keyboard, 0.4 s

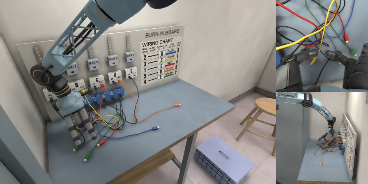R -257 453 483, 26 96 5, 37 -5 -93, 20, tips 0 -23 158, 30 125 157, 0 21 160, -30 125 157. Camera 505, -2 51 86, 100 3 0

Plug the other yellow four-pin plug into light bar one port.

> a1 f16 w4
